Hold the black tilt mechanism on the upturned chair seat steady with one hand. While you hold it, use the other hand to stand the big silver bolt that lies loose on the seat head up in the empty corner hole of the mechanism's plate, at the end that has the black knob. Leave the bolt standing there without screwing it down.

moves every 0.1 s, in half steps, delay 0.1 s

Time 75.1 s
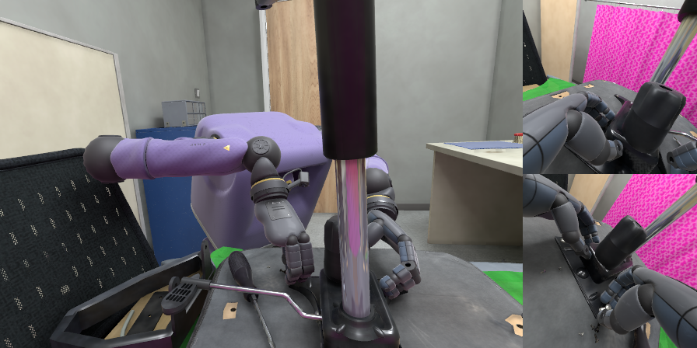C512 R510563348500600500524500403007t517529606i526551607m507551607e427517380 L538561339434557452442500581035t516478605i526427606m507427606e574539452

Rt499500500i500495500m500501500
Ri500494500m500501500
Rt500503499i500498499m500499499
Rt500504499
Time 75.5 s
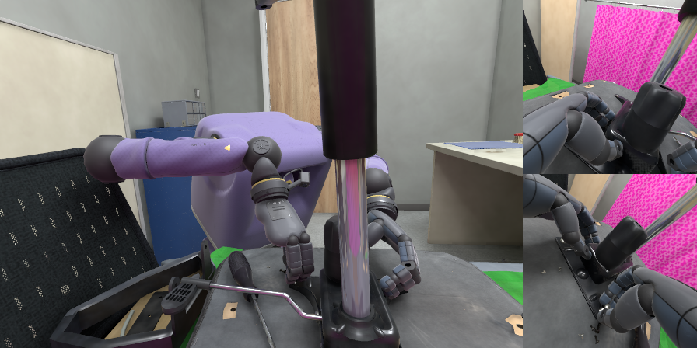C512 R510563348500600500524500403006t517528606i526549607m507549607e427517380 L538561339434557452442500581035t516478605i526427606m507427606e574539452

hold
hold
hold
hold
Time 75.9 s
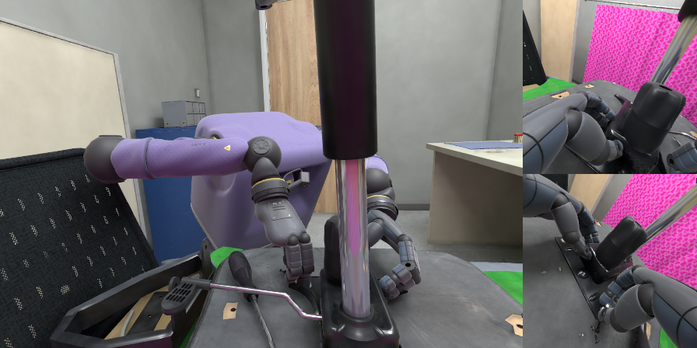C512 R510563348500600500524500403003t517530606i526549606m507549606e427517380 L538561339434557452442500581035t516478605i526427606m507427606e574539452

hold
hold
hold
Rt500501500
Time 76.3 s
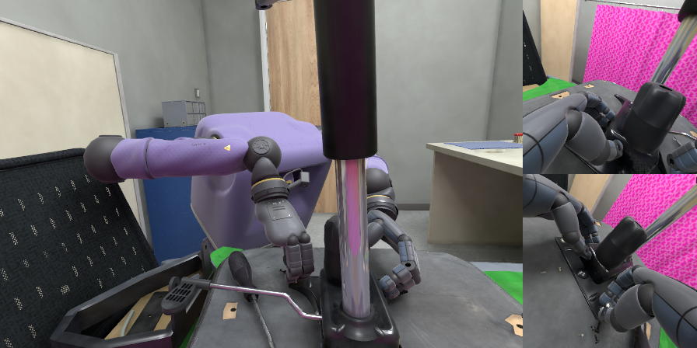C512 R510563348500600500524500403003t517530606i526549606m507549606e427517380 L538561339434557452442500581035t516478605i526427606m507427606e574539452

Rt500499500i500501500
Rt500497500i500502500m500502500
Rt500495500i500505500m500505500
Rt500490500i500511500m500511500
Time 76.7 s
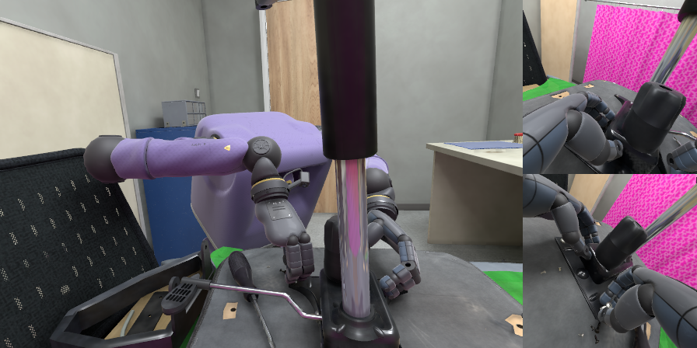C512 R510563348500600500524500403006t517529606i526550606m507550606e427517380 L538561339434557452442500581035t516478605i526427606m507427606e574539452

Rt500490500i500511500m500511500
Rt500493500
hold
hold
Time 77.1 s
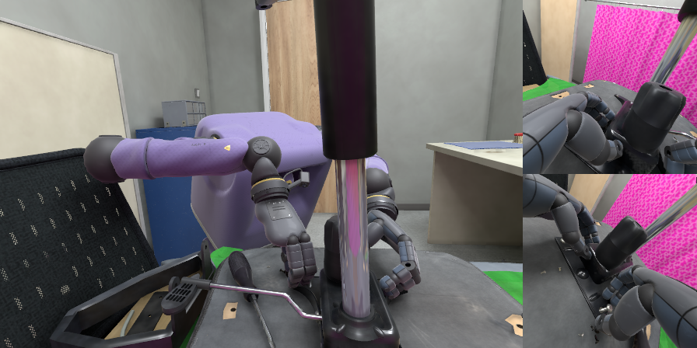C512 R510563348500600500524500403028t517519606i526562606m507562606e427517380 L538561339434557452442500581035t516478605i526427606m507427606e574539452

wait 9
R500488502
R498476502
R498462502
R495452503e504480503
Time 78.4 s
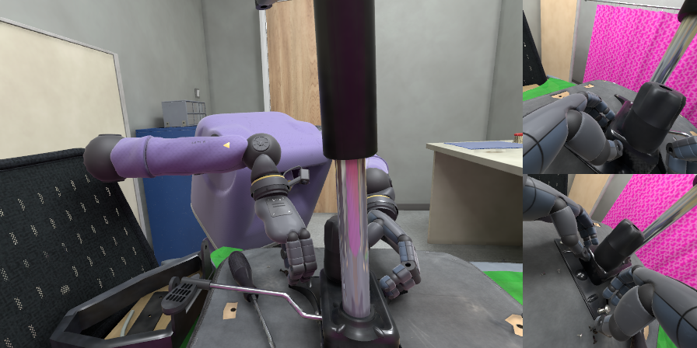C512 R510561348500600500524500403028t517519606i526562606m507562606e427516380 L538561339434557452442500581035t516478605i526427606m507427606e574539452

R496442512e503472505
R494436523
R493438539
R494446550
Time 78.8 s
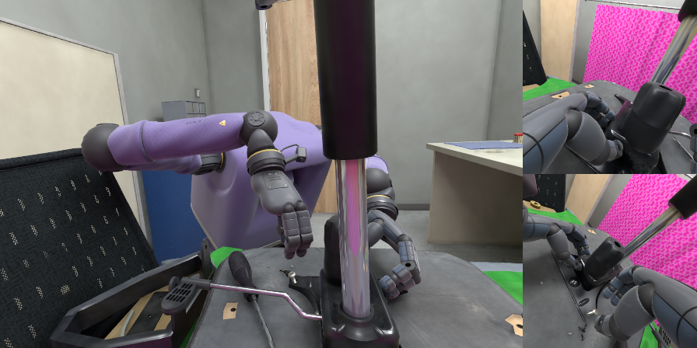C512 R509548352500600500524500403028t517519606i526562606m507562606e426510382 L538561339434557452442500581035t516478605i526427606m507427606e574538452

R494458548
R495468540
R498482524
R500492510
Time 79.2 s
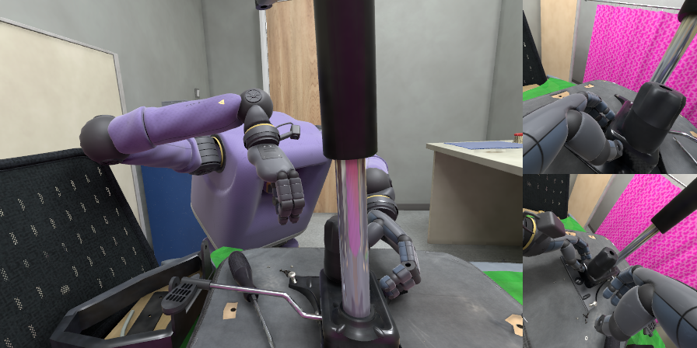C512 R508540361501600500524500403028t517519606i526562606m507562606e426507383 L538561339433557452442500581035t516478605i526427606m507427606e574538452

hold
hold
Lt501497499i500501500
Lt500501500i500501500m500501500
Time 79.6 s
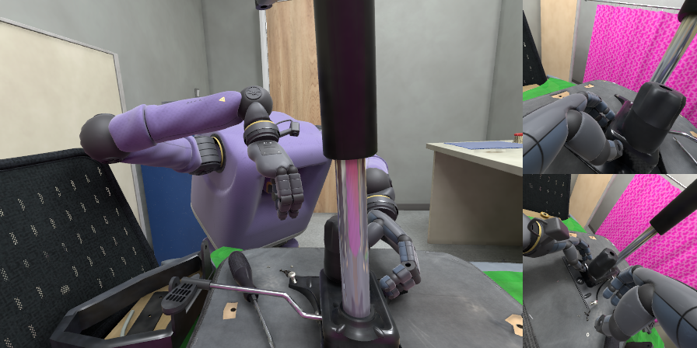C512 R508540361500600500524500403028t517519606i526562606m507562606e426507383 L538561339433557452442500581035t516478605i526427606m507427606e574538452

Lt500502500i500498500m500498500
Lt500504500i500495500m500495500
Lt500517501i500488500m500488500
Lt501528500i500482500m500481499
Lt501521500i500489500m500482499
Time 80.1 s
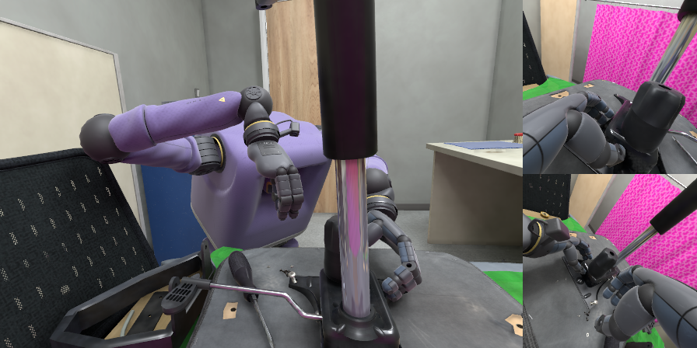C512 R508540361500600500524500403028t517519606i526562606m507562606e426507383 L537561339433557452442500581062t516494607i526416607m507416607e574539451

Li500499500m500492499
Lm500502500
L501496506m500505500
L506490511
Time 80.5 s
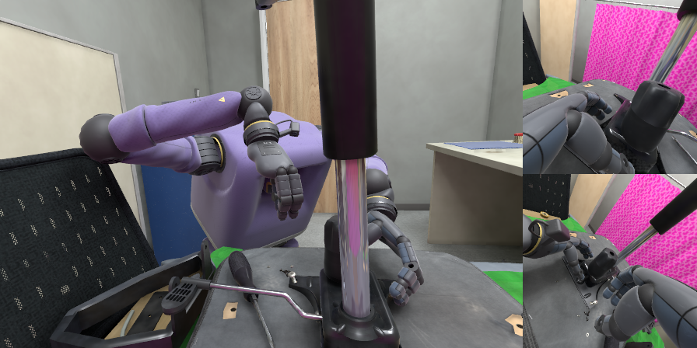C512 R508540361500600500524500403028t517519606i526562606m507562606e426507383 L537561339433557453442500581077t517505606i526412606m507412606e574539451

L517482519e531490507
L527470531e555476513
L529460543e569468522
L523456557e574474529
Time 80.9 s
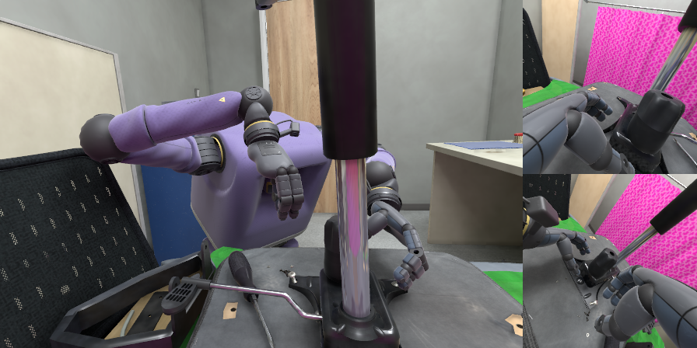C512 R508540361500600500524500403028t517519606i526562606m507562606e426507383 L541557343433557452442500581075t517505606i526414606m507414606e581536453

L513454567e570482532
L507454568e560486532
L504458563e548486530
L501466555
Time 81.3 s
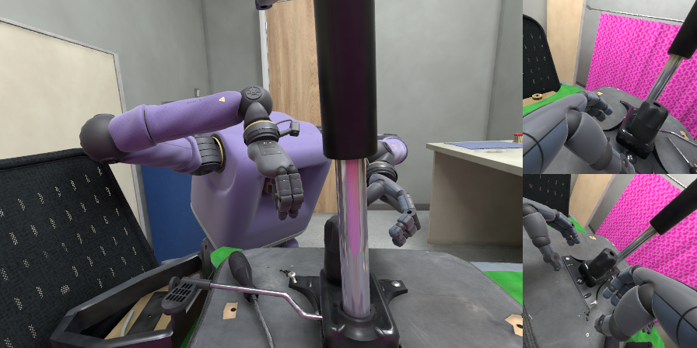C512 R508540361500600500524500403028t517519606i526562606m507562606e426507383 L545547357433557452442500581075t517505606i526414606m507414606e599530462

L500470547
L501480533
hold
L499494506
